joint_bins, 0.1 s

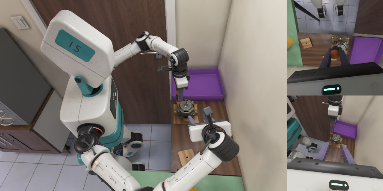R joints 90 50 -57 76 -54 94 -52, 505 -183 324, -1 77 -63, 100 0 0, 50. L joints 109 11 -87 76 -73 101 -111, 471 20 231, -1 0 -100, -3 100 0, 29. Torso joints 279. Base. Camera 347 -581 970, -6 66 -75, 99 -8 -15

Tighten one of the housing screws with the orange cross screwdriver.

128 128 128 128 128 128 128 99 130 128 128 126 129 129 137 0 128 128 128 128
